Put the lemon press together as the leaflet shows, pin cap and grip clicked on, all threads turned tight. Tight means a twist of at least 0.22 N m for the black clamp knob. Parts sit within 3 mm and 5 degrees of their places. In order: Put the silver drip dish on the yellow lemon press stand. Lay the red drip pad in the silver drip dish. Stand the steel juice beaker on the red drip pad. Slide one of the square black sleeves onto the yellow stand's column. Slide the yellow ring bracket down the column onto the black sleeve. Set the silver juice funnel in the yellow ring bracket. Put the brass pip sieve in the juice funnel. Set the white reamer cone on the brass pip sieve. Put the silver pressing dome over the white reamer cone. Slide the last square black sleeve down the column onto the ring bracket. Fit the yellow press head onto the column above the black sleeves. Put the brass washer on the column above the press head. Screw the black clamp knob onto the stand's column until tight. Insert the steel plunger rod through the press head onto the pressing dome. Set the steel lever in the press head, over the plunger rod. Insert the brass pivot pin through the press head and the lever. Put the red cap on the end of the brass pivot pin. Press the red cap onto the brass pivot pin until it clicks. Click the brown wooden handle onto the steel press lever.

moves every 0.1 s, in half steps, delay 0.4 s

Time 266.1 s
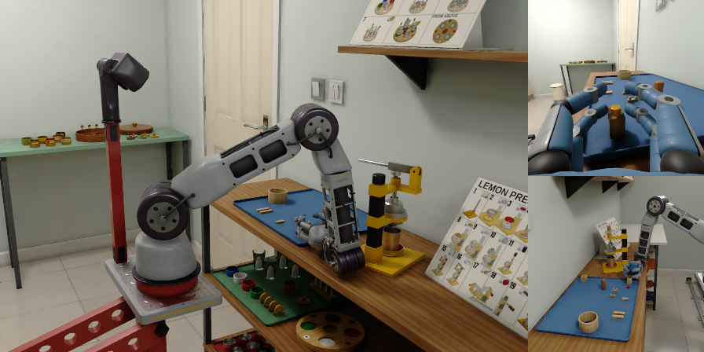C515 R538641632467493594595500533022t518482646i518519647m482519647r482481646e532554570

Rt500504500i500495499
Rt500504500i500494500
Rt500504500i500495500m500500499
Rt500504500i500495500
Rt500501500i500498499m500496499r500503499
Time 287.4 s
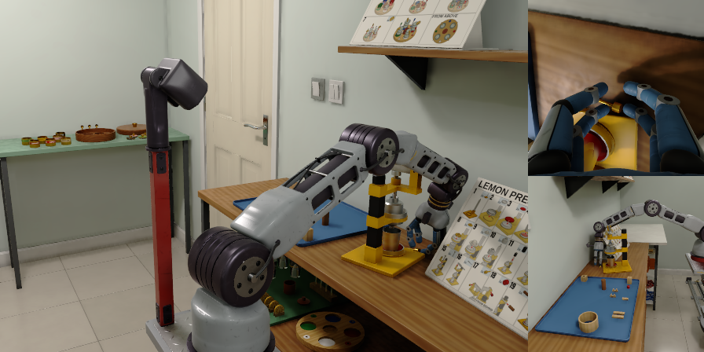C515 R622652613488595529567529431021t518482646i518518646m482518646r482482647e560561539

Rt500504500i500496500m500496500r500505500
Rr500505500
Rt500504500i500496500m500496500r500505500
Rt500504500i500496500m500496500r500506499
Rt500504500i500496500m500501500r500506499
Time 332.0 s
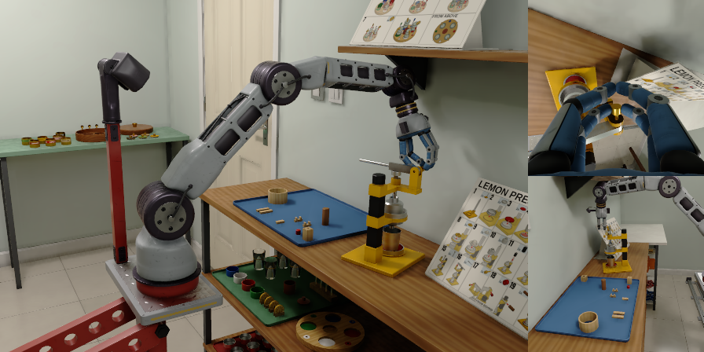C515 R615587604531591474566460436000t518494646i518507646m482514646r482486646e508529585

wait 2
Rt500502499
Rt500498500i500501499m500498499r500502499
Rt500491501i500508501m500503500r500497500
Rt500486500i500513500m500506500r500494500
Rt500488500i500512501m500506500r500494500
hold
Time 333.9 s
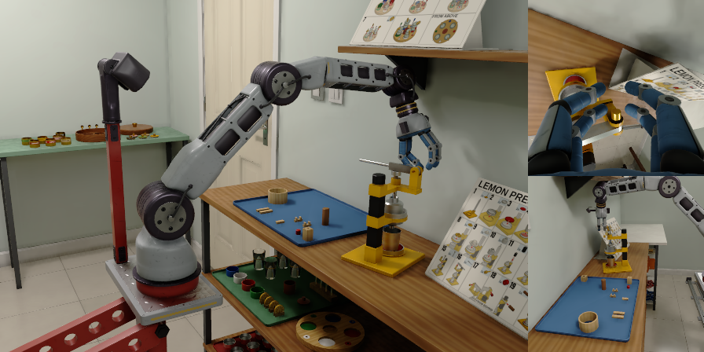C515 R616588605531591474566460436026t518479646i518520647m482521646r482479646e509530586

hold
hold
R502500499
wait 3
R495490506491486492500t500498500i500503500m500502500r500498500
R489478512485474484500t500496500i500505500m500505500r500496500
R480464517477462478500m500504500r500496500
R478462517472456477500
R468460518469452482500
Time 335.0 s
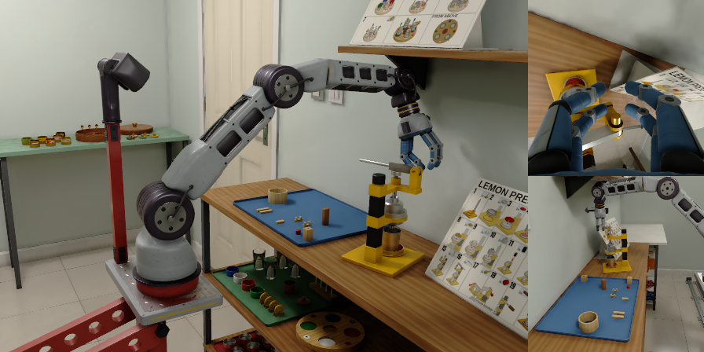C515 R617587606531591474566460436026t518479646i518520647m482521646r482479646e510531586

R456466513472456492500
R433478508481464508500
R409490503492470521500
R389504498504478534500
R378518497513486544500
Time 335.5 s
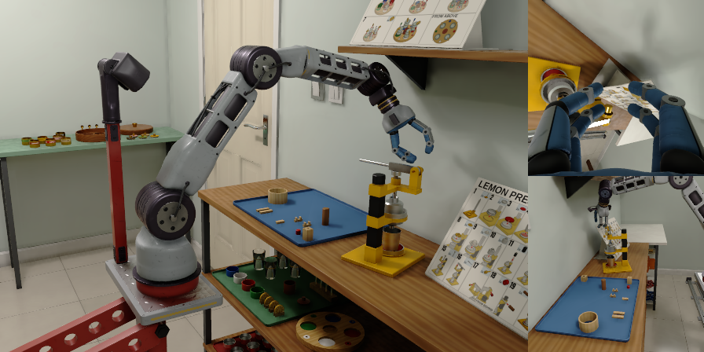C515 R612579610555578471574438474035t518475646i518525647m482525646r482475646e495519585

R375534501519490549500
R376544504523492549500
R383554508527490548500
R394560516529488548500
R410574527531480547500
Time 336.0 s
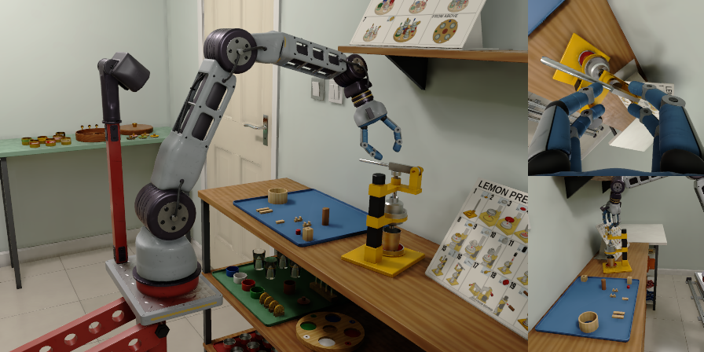C515 R586579611541589482590457491035t518475646i518525647m482525646r482475646e480509579

R424588538536470543500
R437600546541464540500
R443602553544462535500
R447608558547460530500
R447608558550460527500
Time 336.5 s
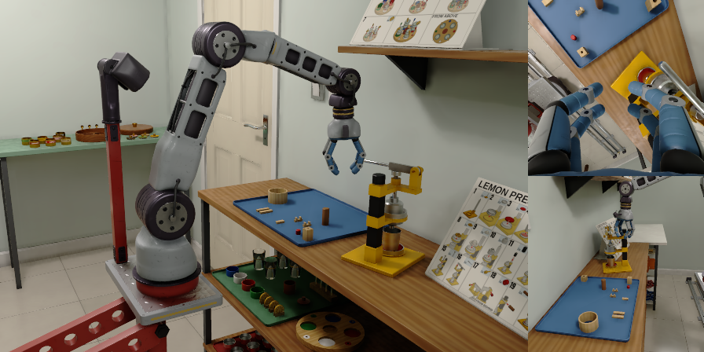C515 R559595616505600507600495499035t518475646i518525647m482525646r482475646e473506573

R449608557551462524500
R449606559554464519500
R449602559555468515500
R452596556554472513500
R460580548547478509500
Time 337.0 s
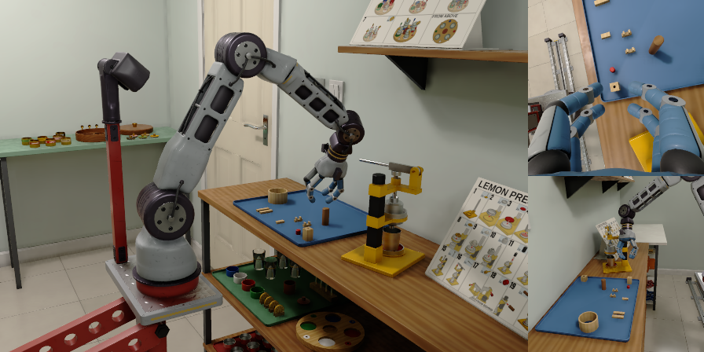C515 R543620630472588539593514535035t518475646i518525647m482525646r482475646e486512576

R471560536537484505500
R485532519522492504500
hold
R501500502
hold
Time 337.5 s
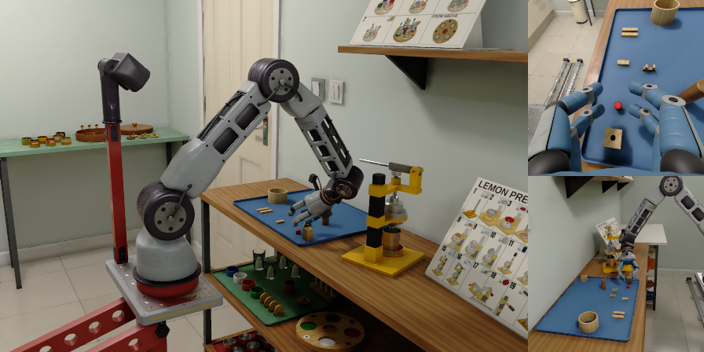C515 R531642644451563561579503561035t518475646i518525647m482525646r482475646e506527584

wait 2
R500512500t500501500i500498500m500499500r500501500
R498524501t500504500i500495500m500496500r500505500
R498528501i500495500
R500520500t500504500i500495500m500496500r500505500
Rt500504500i500495500m500496500r500505500
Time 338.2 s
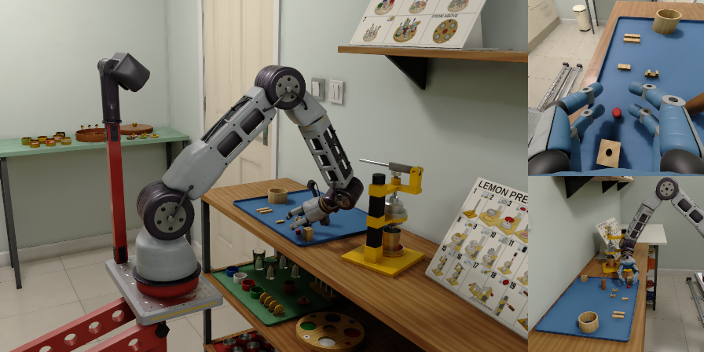C515 R530645646449558563578500563035t518475646i518525647m482525646r482475646e511532586

R500504500t500504500i500495500m500496500r500505500
Rt500504500i500495500m500496500r500505500
Rt500504500i500495500m500496500r500505500
Rt500504500i500495500m500496500r500505500
Rt500504500i500495500m500496500r500505500
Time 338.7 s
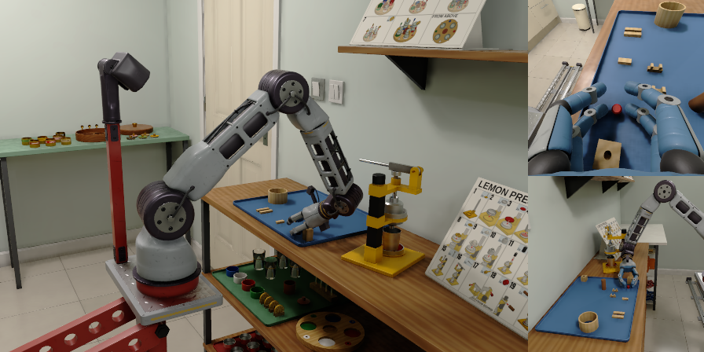C515 R530650646449558563578500563023t518480646i518519647m482520646r482480646e513535587

Rt500504500i500495500m500495500r500505500
Rt500504501i500495500m500501500r500500499
Rt500504501i500494500m500501500
Rt500505500r500500499
Ri500499500m500499500
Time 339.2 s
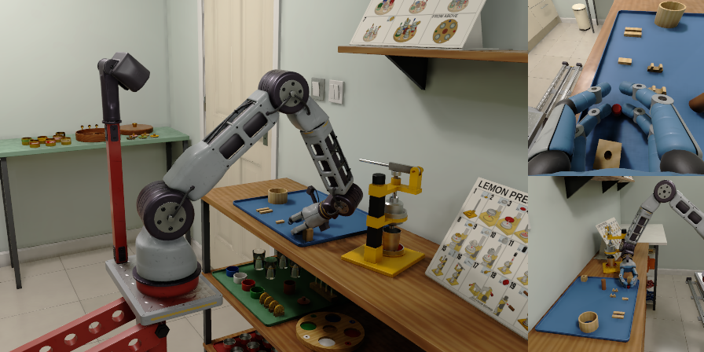C515 R529650646449558563578500563009t518487646i518512647m482516647r482486647e513534587

Rt500504498i500495497m500494498r500506498
Rt500507496i500489494m500488495r500512496
R500498500t500506497m500489496r500511496
R500492500t500502499i500496498m500495499r500504499
R500484500r500504499
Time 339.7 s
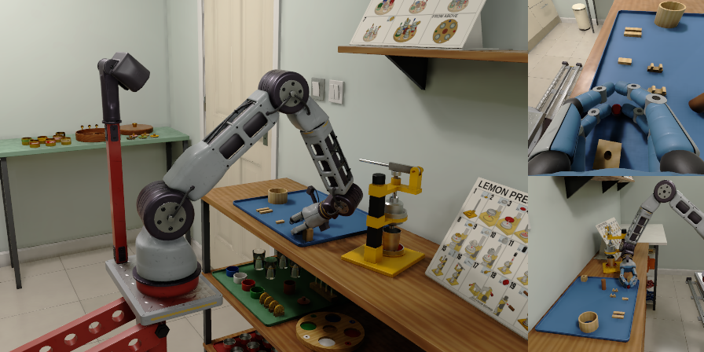C515 R529650646449558563578500563000t518492647i518506647m482516647r482485646e513534587

R500472500t500501499
R509456495505496490500i500497498m500495498
R523436485513490475500
R536422474519486461500
R548418466524482449500
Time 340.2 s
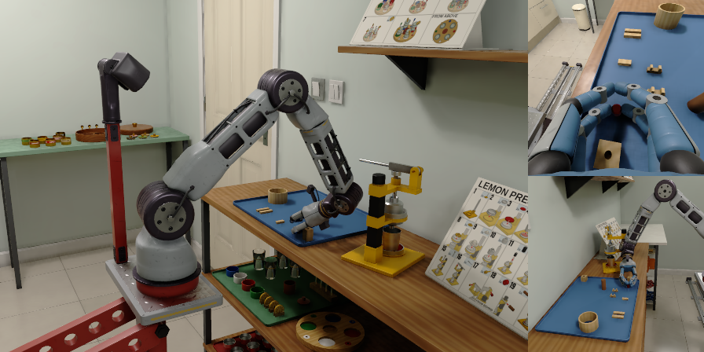C515 R530648646449558563578500563000t518493646i518505646m482515647r482486646e512534586

R555420460524476442500
R560422457524474441500
R557420455524472441500
R557420455522470441500
R557420455520470442500i500496499
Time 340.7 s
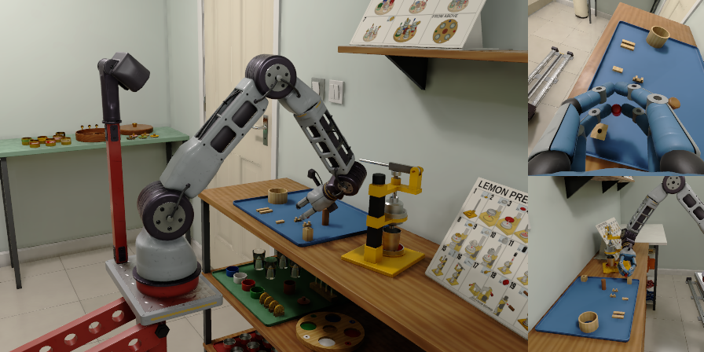C515 R536633642458562566569475568000t518492646i518505646m482514646r482486647e503523579

R557420455520470442500t500503499
R557418453517468440500
R554418452515468439500
R556418451513470440500
R560418448510472438500
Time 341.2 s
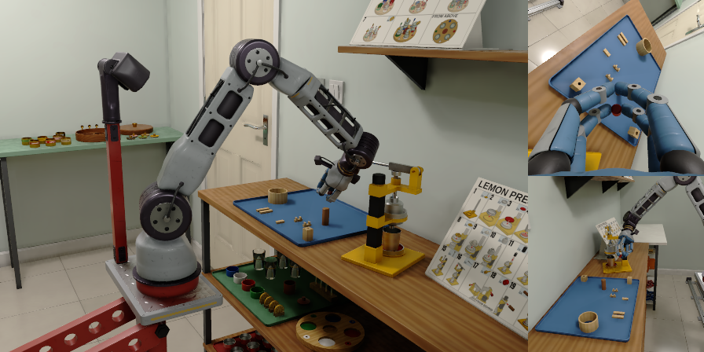C515 R551613631474566570527435571000t518492646i518505646m482514646r482486647e494515570

R567422446509474439500t500502499
R574428440506476438500
R582448431503482443500
R584470420501490454500
R583500410498500471500
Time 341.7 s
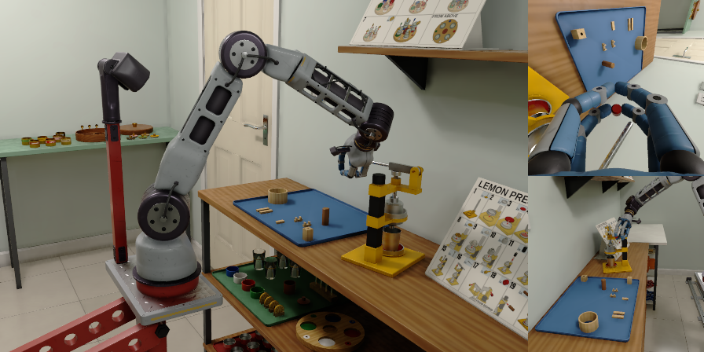C515 R566592618490567573471427563000t518493646i518505646m482514646r482486647e487510562

R573526404495508489500
R557544412492510500500
R540550431489506503500
R525538457490502503500
R511520480
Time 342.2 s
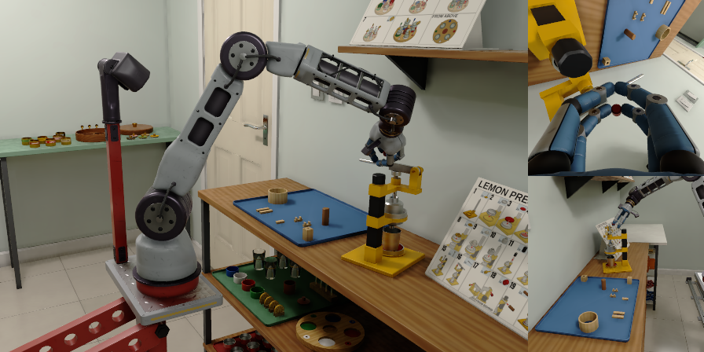C515 R586581600509567574436447555000t518492646i518505646m482514646r482486647e490512556

hold
hold
hold
R504498507
R507498510
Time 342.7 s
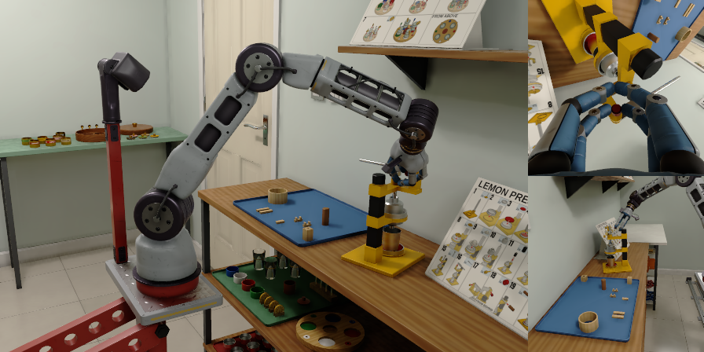C515 R596591584511571569439450561000t518492646i518505646m482514646r482486647e499517551

R507500510
R503500503
hold
hold
R502500499
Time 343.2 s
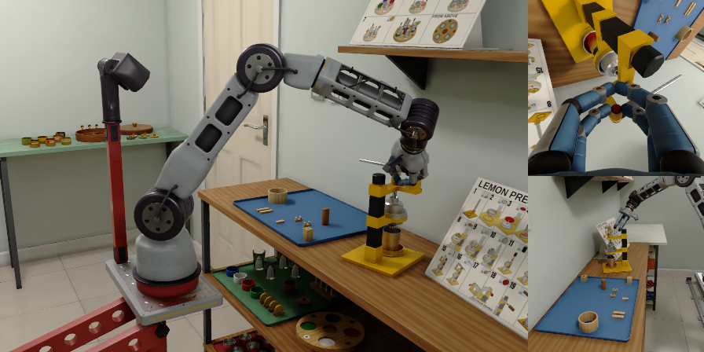C515 R596590586511572569439450562000t518492646i518505646m482514646r482486647e499517551

hold
R501500498
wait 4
R499500502
hold
hold
hold
R503500503
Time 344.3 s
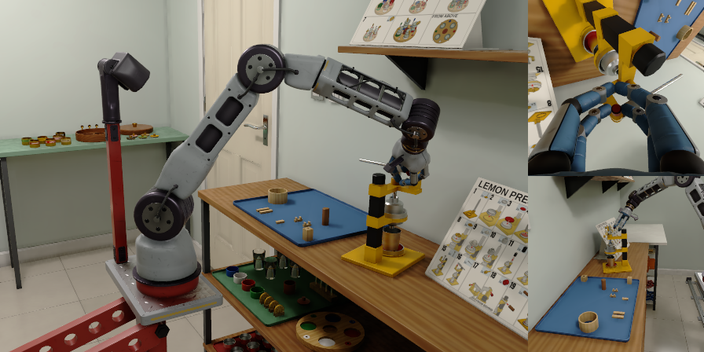C515 R597590586511572569439450562000t518492646i518505646m482514646r482486647e500518551

R506500506
R509500508
R509500508
hold
hold
R500500500
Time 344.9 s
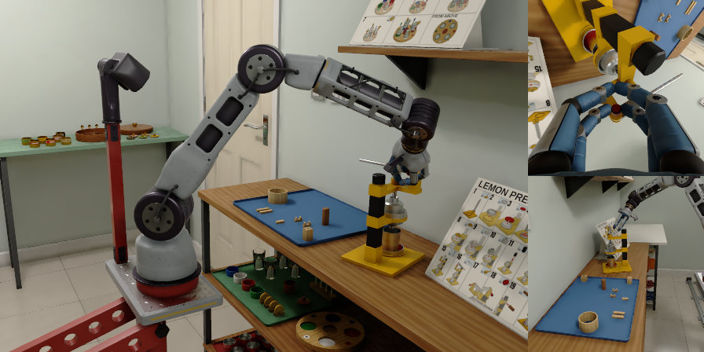C515 R597590586511572569439450562000t518492646i518505646m482514646r482486647e500518552

hold
hold
R504500505
R507500508
R506500506
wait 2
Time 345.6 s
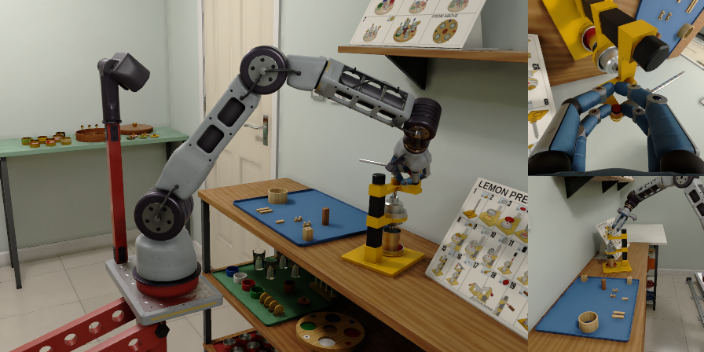C515 R598590587511572569439450562000t518492646i518505646m482514646r482486647e501519552

hold
R502500501
hold
hold
hold
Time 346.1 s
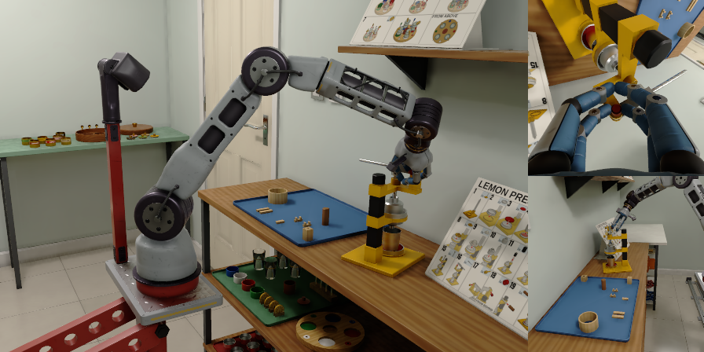C515 R599590588511572569439450562000t518492646i518505646m482514646r482486647e502519552

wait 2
R500500500500502500500t500500499i500499499m500497499r500503499
Rt500494500i500507500m500501499r500499499
Rt500488501i500514501m500505500r500494500
Rt500488501i500515501m500506500r500493500
hold
